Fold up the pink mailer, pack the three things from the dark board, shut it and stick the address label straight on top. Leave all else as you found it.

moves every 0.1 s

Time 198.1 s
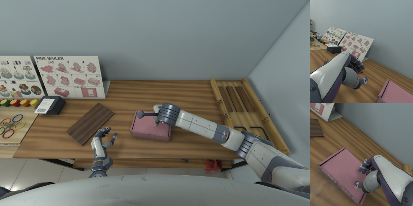C554 R502650330490599489489510599029t515525625i521569625m504569626r487569622l473570609e585616284 L444650313534548581577535447023t515472624i521434625m504434625r488434621l472431609e404614195 E500554

R524497505500483499500i500499500m500499500 L490506510503502512500
R524497505500483498500t500506498i500496499m500498499 L490505510504503513500
R524497506500482498500t500502500i500499500m500499500 L490505510504503513500
R524497506500483499500m500499500e529478499 L490506510503502513500
R525497505500483499500e528477498 L491506510503502513500
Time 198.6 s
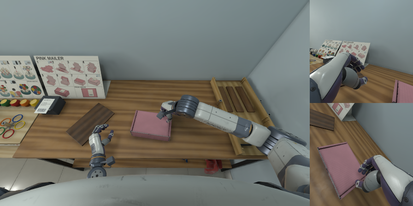C554 R515648332497599487459510590025t515527625i521566625m504567625r487568622l473570609e602606283 L438653319526549583564556447023t515472624i521434625m504434625r488434621l472431609e401616200 E500554

R525497505501483498500e526478497 L491505510504502513500
R525498505501483498500 L491506510504502512500
R524498505500483498500 L490506510503502512500
R524497506500483498500 L490506510503503513500
R525497506500483498500 L490506510504503513500
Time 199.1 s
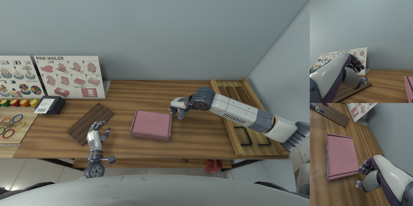C554 R529647335505599489432512573025t515527625i521567625m504567625r487568622l473570609e613595281 L433656324518549586546573449023t515472624i521434625m504434625r488434621l472431609e397617207 E500554

R525497505500483499500 L490506509504502512500
R525497505500482499500 L490505510503502513500
R525497505500483498500 L491505510503502513500
R524497505500483498500 L491505510504502513500
R524497505500483498500 L490506510504503513500
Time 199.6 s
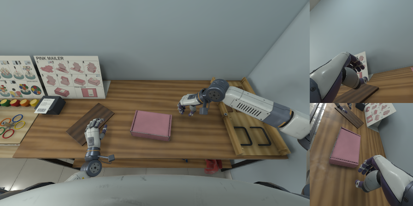C554 R542645338511599491413514548025t515527625i521567625m504567625r487568622l473570609e620587279 L428659330510546588525585453023t515472624i521434625m504434625r488434621l472431609e394618214 E500554

R525497505501482498500 L490506510503503513500
R524497505501482498500 L490506510503502512500
R525498505500483498500 L490506510503502512500
R525497505500483498500 L490506510504503513500
R521497504500485499500 L492506508503502512500
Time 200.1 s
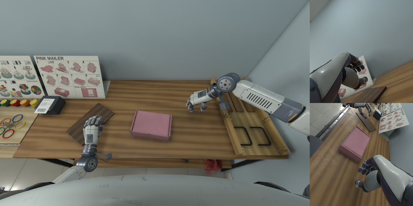C554 R556643340516599497403517518025t515527625i521567625m504567625r487568622l473570609e623582278 L422662335504541591502591459023t515472624i521434625m504434625r488434621l472431609e390618221 E500554

R512499502500491499500 L495504505
R504500501
L500500499500500500500
hold
L500500500 B500501500
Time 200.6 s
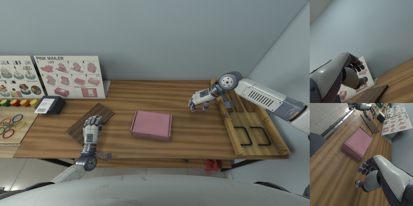C554 R557643341517599498402517513025t515527625i521567625m504567625r487568622l473570609e623582278 L421663336503541591498591459023t515472624i521434625m504434625r488434621l472431609e390618223 E500554

B500506500
B500516500
B500526500
B500536501
B500544501
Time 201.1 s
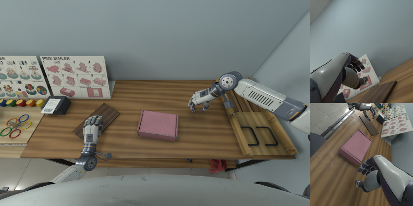C554 R557643341517599498402517513025t515527625i521567625m504567625r487568622l473570609e625582278 L421662336503541591498591459023t515472624i521434625m504434625r488434621l472431609e392618223 E500554

B500552500
L499500500 B500557500
B501562501
B501566501
B500569501
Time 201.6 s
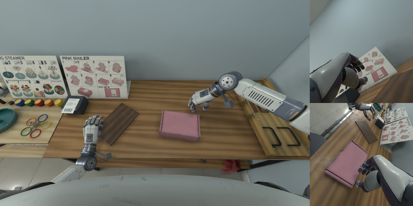C554 R557643341517599498402517513025t515527625i521567625m504567625r487568622l473570609e626582278 L421662336503541591499591459023t515472624i521434625m504434625r488434621l472431609e393618223 E500554

B500569501
B501568501
B501564500
B501561500
B501556501
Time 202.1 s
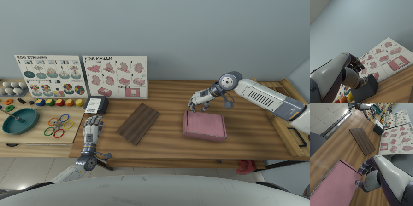C554 R557643341517598498402517513025t515527625i521567625m504567625r487568622l473570609e626582278 L421663336503541591499591459023t515472624i521434625m504434625r488434621l472431609e393618223 E500554

B500550501
B500541501
B501533500
B501524500
B500514500
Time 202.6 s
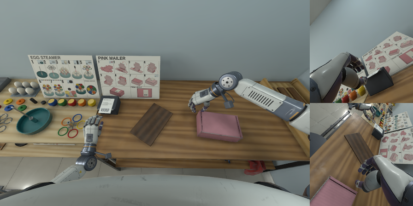C554 R558643341517598498402518513025t515527625i521567625m504567625r487568622l473570609e624582278 L422663336503541591499591459023t515472624i521434625m504434625r488434621l472431609e391618223 E500554

hold
hold
hold
hold
hold
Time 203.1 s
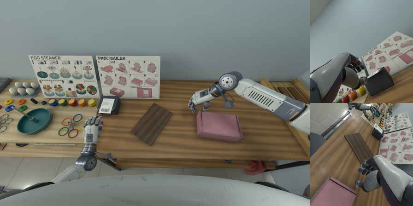C554 R557643341517599498402517513025t515527625i521567625m504567625r487568622l473570609e622582278 L421662336503541591498591459023t515472624i521434625m504434625r488434621l472431609e390618223 E500554

hold
hold
hold
hold
R500500500
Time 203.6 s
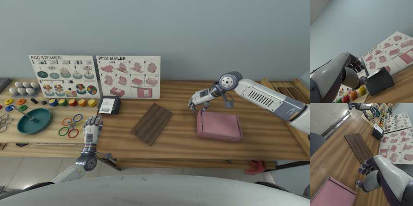C554 R557643341517599498402517513025t515527625i521567625m504567625r487568622l473570609e623582278 L421662336503541591499591459023t515472624i521434625m504434625r488434621l472431609e390618223 E500554

hold
L499506511
L498514525500501500500
L498516532500502500500
L499512532
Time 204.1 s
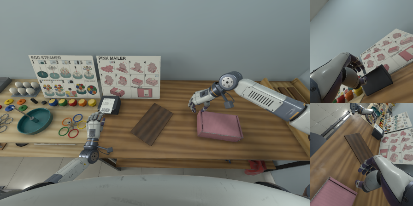C554 R557643341517598498402517513025t515527625i521567625m504567625r487568622l473570609e623582278 L421668346505540591498591460023t515472624i521434625m504434625r488434621l472431609e392621231 E500554

L499507528
L500502523
L501500515
hold
hold
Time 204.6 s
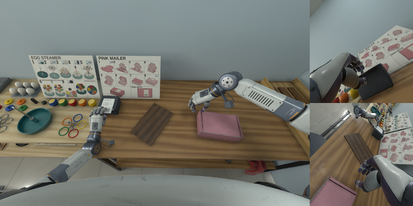C554 R557643341517598498402517513025t515527625i521567625m504567625r487568622l473570609e623582278 L421669355505541591498591459023t515472624i521434625m504434625r488434621l472431609e395623240 E500554

hold
R500500500 Lt500497500i500502500m500502500r500502500l500503500
Lt500495500i500504500m500505500r500504500l500505500
Lt500495500i500504500r500505500l500505500
Lt500495500i500505500m500505500r500505500l500505500
Lt500495500i500505500m500505500r500505500l500505500
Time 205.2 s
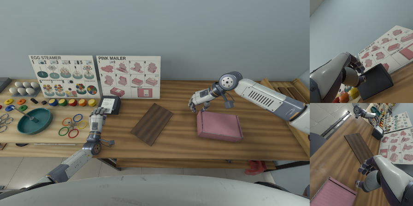C554 R557643341517598498402517513025t515527625i521567625m504567625r487568622l473570609e623582278 L421669355505541591498591459011t515466625i521440625m504440625r488440621l472438609e395623240 E500554

Lt500495500i500505500m500505500r500505500l500505500
Lt500495500i500505500m500505500r500505500l500505500
Lt500495500i500505500m500505500r500505500l500505500
Lt500495500i500505500m500505500r500505500l500505500
Lt500498499i500502499m500501499r500505500l500505500
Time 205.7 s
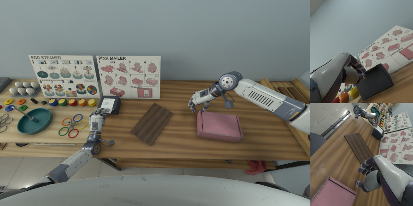C554 R557643341517598498402517513025t515527625i521567625m504567625r487568622l473570609e623582278 L421669355505541591498591459000t515461625i521446626m504446626r487447622l472446609e395623240 E500554

Lt501491496i500504498m501502498r500504500
Lt501485494i500507497m501504498r500502499
Lt502482493i500508497m500505498r501503498
Lt502484494r501504498
Li499508497r501503499
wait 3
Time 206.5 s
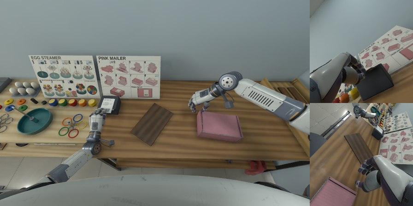C554 R557643341517598498402517513025t515527625i521567625m504567625r487568622l473570609e623582278 L421668355505540591498591460000t515458624i521446625m503446625r488448622l472449609e395623240 E500554

hold
L500497500
L500492499
L500486498
L500482496i500508497r500504498e494495488
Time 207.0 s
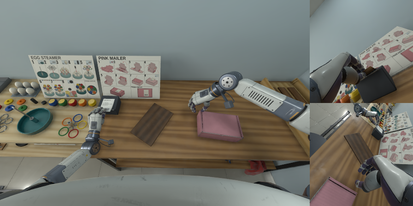C554 R557643341517598498402517513025t515527625i521567625m504567625r487568622l473570609e623582278 L421664354505541591498591459000t515457623i521446625m503446625r488450621l472449609e394622238 E500554

L500476493r500502499e492494484
L499472490e489491481
L499469486e487488478
L499468482e487486476
L499468476e486483473
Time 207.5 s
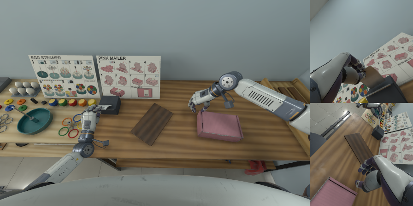C554 R557643341517599498402517513025t515527625i521567625m504567625r487568622l473570609e623582278 L421649347505541591498591459000t516457623i521446625m503446625r488451621l472449609e388617227 E500554

L499469472t501487495i499509496m501505498e486480472
L499478479e490485480
L499490491e496493492
Le499499499
hold
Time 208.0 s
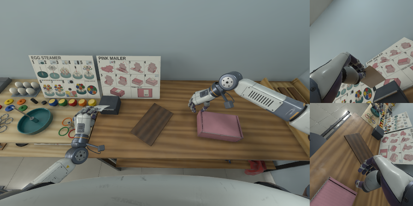C554 R557643341517598498402517513025t515527625i521567625m504567625r487568622l473570609e623582278 L420641340505541591498591459000t516457623i521446625m504446625r488451621l472449609e383611219 E500554

hold
hold
B500499500
B500492500
B500480500
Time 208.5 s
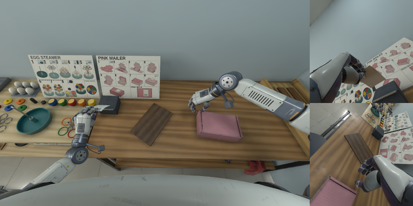C554 R558643341518598498402518513025t515527625i521567625m504567625r487568622l473570609e623582278 L421641340505541591498591459000t516457623i521446625m504446625r488451621l472449609e384611219 E500554

B499467500
B499457500
B500448500
B499441500
B499437500
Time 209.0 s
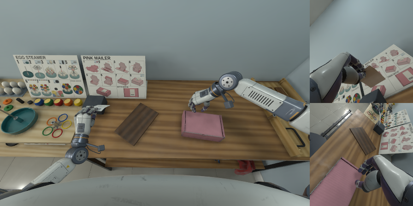C554 R558643341517598498402517513025t515527625i521567625m504567625r487568622l473570609e620582278 L420641340505541591498591459000t516457623i521446625m504446625r488451621l472449609e380611219 E500554

B499436501
L501500500 B499437501
Lt502488495m500506497 B499440500
B499446500
B500454500
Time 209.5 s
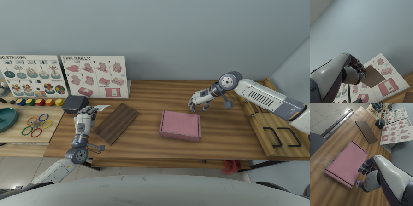C554 R557643341517599498402517513025t515527625i521567625m504567625r487568622l473570609e619582278 L420641340504541591498591459000t516457623i521446625m504447625r488451621l472449609e380611219 E500554

B500463500
B499475500
B499488500
hold
hold
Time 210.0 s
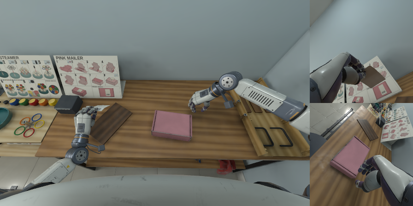C554 R557643341517599498402517513025t515527625i521567625m504567625r487568622l473570609e623582279 L420641340504541591498591459000t516457623i521446625m504447625r488451621l472449609e383611219 E500554

hold
hold
hold
hold
hold
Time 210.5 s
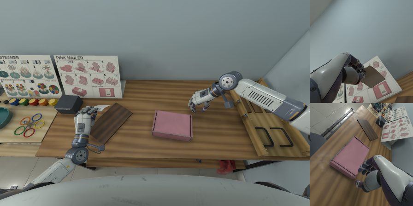C554 R557643341517599498402517513025t515527625i521567625m504567625r487568622l473570609e622582278 L420641340505541591498591459000t516457623i521446625m504447625r488451621l472449609e383611219 E500554

hold
L518500499
L537500497500501500500
R501500499 L545500495500502500500
L544500495
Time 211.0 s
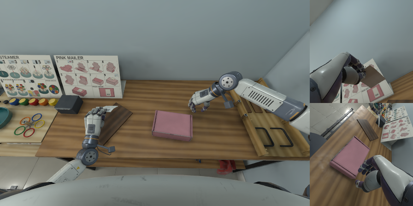C554 R557643341517599498402517513025t515527625i521567625m504567625r487568622l473570609e623582278 L435641338506541591497591459000t516457623i521446625m504447625r488451621l472449609e389616218 E500554

R499500499500501500500 L543500496500502500500e527519497
L543500496
L543501496500502500500t501489496i499510496m501506497
L544500496
L543500496500502500500
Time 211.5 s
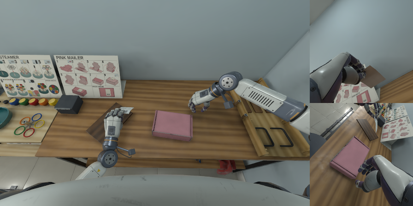C554 R557643340517598497403517514025t515527625i521567625m504567625r487568622l473570609e623582278 L458641336508541591496591459000t516458624i521447625m504447625r488451621l472449609e404625217 E500554

R500500499 L543500496e530513500
R499500499 L543501496500502500500e531512500
L544500496
R500500499500501500500 L543500496500502500500
L543500496
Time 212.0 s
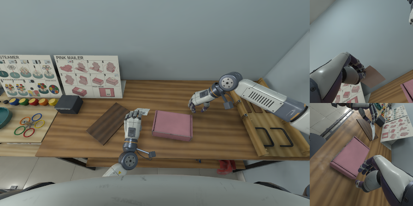C554 R557643340517598497403517515025t515527625i521567625m504567625r487568622l473570609e623582278 L482641333511541591495591460000t516458624i521447625m504447625r488451621l472449609e420632218 E500554

L543500496500502500500
R499501500 L543500496e522507511
L543501496500502500500
L543501496
R500500499 L543500496500502499500
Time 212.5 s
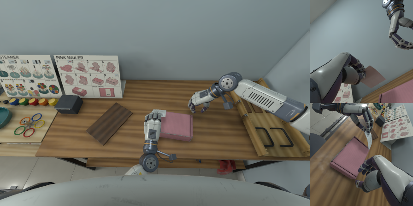C554 R557643340517598497403517515025t515527625i521567625m504567625r487568622l473570609e623582278 L505642331513540591494591460000t516458624i521447625m504447625r488451621l472449609e435635222 E500554

L544500496
R500500499500501500500 L543500496500502500500e532501505
L540501496e526500509
L532506496e514501516
R499500500 L521511498499501500500e504502520
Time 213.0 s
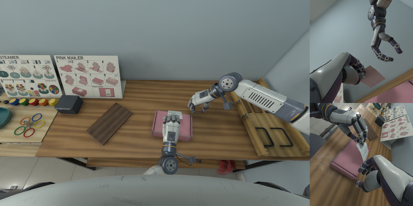C554 R557643340517598497403517516025t515527625i521567625m504567625r487568622l473570609e623582278 L525643329515540590493591460000t516458624i521447625m504447625r488451621l472449609e448636228 E500554

L510516500e498502519
R499500499 L503520500
L500521499
R500500499500501500500 L500520497
L500519496
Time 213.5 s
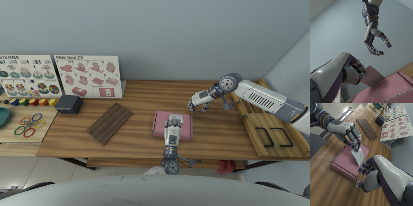C554 R556643339517598497403517516025t515527625i521567625m504567625r487568622l473570609e623582277 L527654328515541590493591460000t516458624i521447625m504447625r488451621l472449609e448637235 E500554

R500500499 L499518496
L499516496
L499515495
L500510497
hold
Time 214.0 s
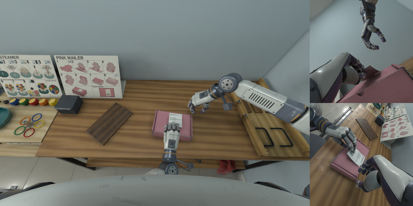C554 R557643339517598497403517517025t515527625i521567625m504567625r487568622l473570609e624582277 L527661326516541590493591460000t516458624i521447625m504447625r488451621l472449609e448637236 E500554

L500500500
hold
R497501500
R486509501
R475518502 L500500499
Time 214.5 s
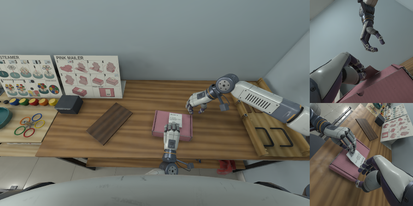C554 R553646339517598497403517516025t515527625i521567625m504567625r487568622l473570609e622583279 L527661326515541590493591460000t516458624i521447625m504447625r488451621l472449609e448637236 E500554

R469522503 Lt502489496m500506496
R468522503 L499500499
R470522503
R473522502 L500500499
R482521501
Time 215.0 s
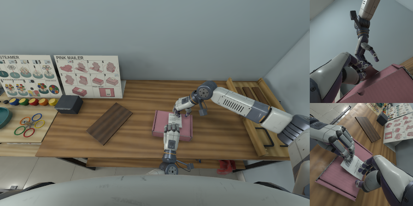C554 R537658341517598497403518516025t515527625i521567625m504567625r487568622l473570609e612592286 L527661325515541590493591459000t516458624i521447625m504448624r488451621l472449609e448637236 E500554

R491519501
R497518500
R499517500
R500516500
R500514499i500501500
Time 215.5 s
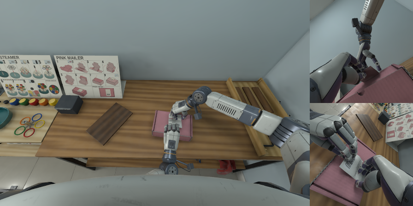C554 R535666342516599497403516517022t515527625i521563624m504564624r487568622l473570609e608597287 L527661326515541590493591460000t516458624i521447625m504447624r488451621l472449609e448637236 E500554

R502513499
Ri500506502m500504502
Ri500508503m500506503
Ri500509503m500507503
Ri500510503m500508503 Lt501491497i499507497m501504498
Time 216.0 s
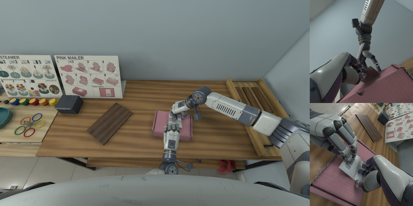C554 R535666342515599498403516517020t515527625i521561624m504563624r487567622l473570609e608597287 L527661326515541590493591460000t516458624i521447625m504447624r488451621l472449609e448637237 E500554

Ri500511503m500509503 Lt500497499i500502499m500501499
Ri500512504m500510504 Lt500501500i500499500m500499500r500499500l500499500
Ri500513504m500510504 Lt500503500i500497500m499497500r500496500l500496500
Ri500514504m500511504 Lt500505500i500495500m500495500r500494500l500495500
R504512499i500515503 Lt500513500i500489501m500489501r500486501l500484500
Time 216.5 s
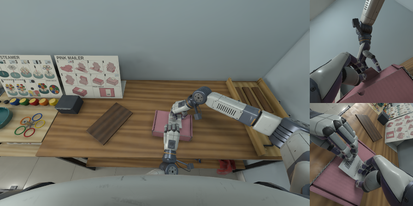C554 R535665342515599498403516517022t515527625i521562625m504565625r487567622l473570609e608597287 L527661326515541590493591460005t516463624i521443625m504443624r488446620l472444609e448637237 E500554

Ri500516503m500511504 L500501502500500500500t499513500l500487500
Ri500517502 Lt499512499i500493500r500491501
Ri500517502 Lt499507499m500498500r500495500l500497500
Ri500518502m499511503 Lm500499500
L500500501t499501500
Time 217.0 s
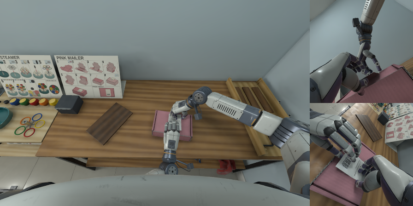C554 R535665342515599498403516517023t515527625i521564625m504566625r487567622l473570609e608597287 L527661326515540590493591460028t516478623i521434625m504435625r488434621l472432609e448637237 E500554

Ri501518503 Lt499499500
Ri501518503m499511504 Lt499498500
Ri501519503 Lt499497500
Ri501519502 L500501501t499496501
Ri501520502 L499502498t499496501
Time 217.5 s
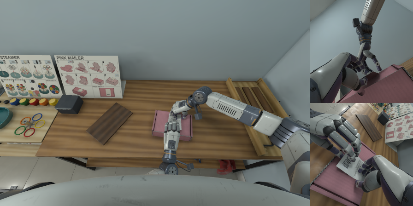C554 R535665342515599498403516517024t515527625i521565625m504567625r487567622l473570609e608597287 L527661326515540590493591460025t515475624i521434625m504434625r488433621l472432609e448637237 E500554

L499503494
Ri501520502 L498503491t499497500
Rm499510504 L498503488t499497499
Ri501521502 L497501484t499497499
L497500481t499497498
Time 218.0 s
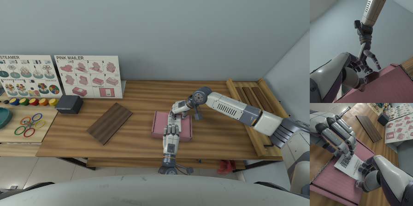C554 R534665341515599498402515516027t515527625i522569625m504569625r487567622l473570609e609597286 L525662321515540590493592461024t515473625i521434625m504434625r488433621l472432609e447637234 E500554

Ri500517502 L498501479t499497498
Ri499515502 L499500478
Ri498513502m499507504 L500500482
Ri498511501m499506503 Lt499497498
Ri498507501 Lt500501500
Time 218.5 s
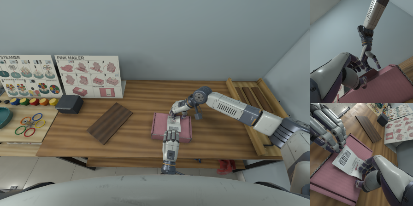C554 R535665343514599499402514516031t515527625i521575627m503571627r487567622l473570609e609597288 L525662315516540590493592460021t514470623i521434625m504434625r488433621l472432609e445637231 E500554

Ri499506501m500503502 Lt501502501
Ri499504501m501503502
Ri499504500m501503501
Ri499503500m501502501 L501501504
Ri499501500 L501502505
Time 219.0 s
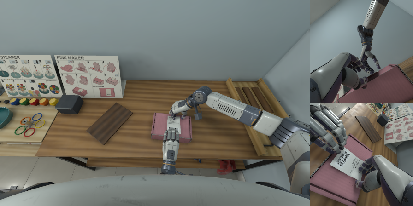C554 R534665342514599498402514516029t515527625i522573626m504569626r487567622l473570609e609597287 L525662315516540590493591460023t515472624i521434625m504434625r488433621l472432609e445636230 E500554

Ri498500500m500502501 L501502505
Ri498499501m500502501
Ri498498501m500502501 L501501503
Ri499498501m501502501
R508515500i499497500m501501500 L501501502
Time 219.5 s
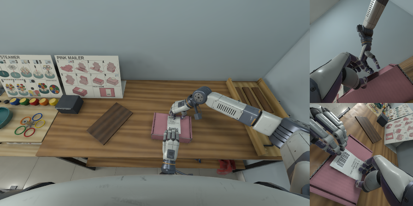C554 R534665342514599498402514516028t515527625i521571627m504569626r487567622l473570609e609597287 L525662315516541590493591460023t515472624i521434625m504434625r488433621l472432609e445637231 E500554

R507509497499499496500 L495495492500499500500e495499486
R504500492499498496500i499496499 L487487479500497500500
R502495489499497496500i500495499m499499500 L483485476500497500500
R498491489i501496499m499498499 L481486480500498500500
R496491486500499499500i501499500e506494498 L475489489
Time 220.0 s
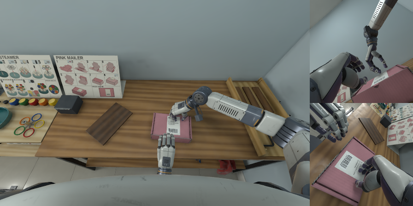C554 R533662337517599498402517513025t515527625i520566625m504568626r487567622l473570609e609596286 L516655305512541590495591459023t515472624i521434625m504434625r488433621l472432609e437635220 E500554

R496495481i501500500e508495495 L469491497500499500500
R497500483 L465492502
R498504486 L462491503
R500507492 L460491504
R500511497 L459491503
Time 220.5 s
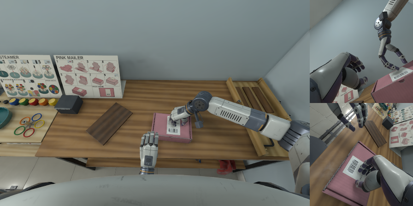C554 R532663329517598498402517513025t515527625i521567625m504567625r487567622l473570609e612595283 L496650306512541590495591459023t515472624i521434625m504434625r488433621l472432609e420631216 E500554

R500514500 L459491503e467487495
R500514500 L461491504
R501511500 L474494503
R503509500i500503501 L490498502
R504501499i500505502m500504502
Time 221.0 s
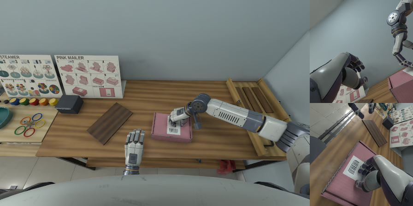C554 R532666330516599498402516513022t515527625i521563624m504565624r487567622l473570609e612597283 L483647308512541590495591459023t515472624i521434625m504434625r488433621l472432609e407626215 E500554

R504491499i500506502
R501488495i500505501m500503501
R498489489i500501500m501500500
R497495481i500499500m500499500
R497499477
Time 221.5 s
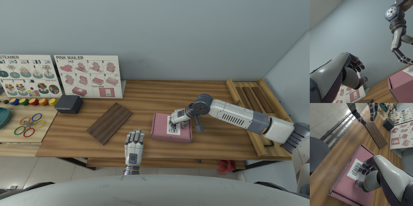C554 R532661324517598498402517513026t515527625i521568626m504568626r487567622l473570609e614595281 L483647308512541591495591459023t515472624i521434625m504434625r488433621l472432609e407626215 E500554

R499504482
R500510490
R499514497
R499516499
R499511500
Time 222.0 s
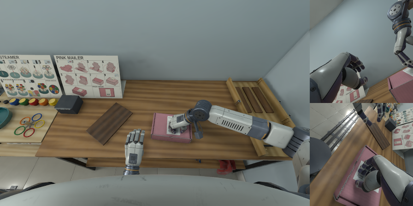C554 R531666320516599498402516513022t515527625i521564625m504564625r487567622l473570609e614597279 L483647308512541591495591459023t515472624i521434625m504434625r488433621l472432609e407626215 E500554

Ri500502500m500502500
R504497500i500504501
R504484500i500505501m500504501
R501482501
R499490499i501500500m500500501
